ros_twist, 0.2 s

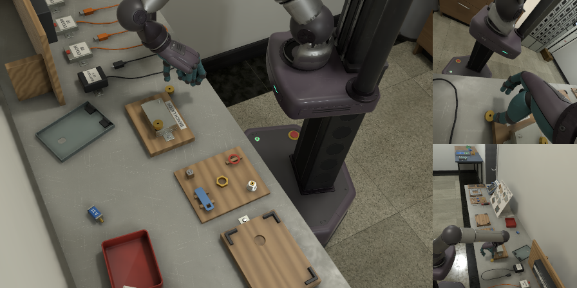R 410 75 57, 0 0 -100, -97 24 0, 52, tips 14 4 125, 24 70 125, 6 71 125, -10 40 66, -21 39 60. Base. Camera 526 983 1013, -14 -58 -80, -99 16 6

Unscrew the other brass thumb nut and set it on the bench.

twist: {linear: {x: 0.054, y: 0.097, z: 0.105}, angular: {x: -0.01, y: -0.01, z: -1.93}}
gripper: {position: 0.034}
thumb: {thumb_x: 0.002, thumb_y: 0.059, thumb_z: -0.003}
index: {index_x: 0.000, index_y: 0.000, index_z: 0.000}
middle: {middle_x: 0.000, middle_y: 0.000, middle_z: 0.000}
ring: {ring_x: 0.000, ring_y: 0.000, ring_z: 0.000}
little: {little_x: 0.000, little_y: 0.000, little_z: 0.000}
cmd_vel: {linear: {x: 0.000, y: 0.000}, angular: {z: 0.00}}
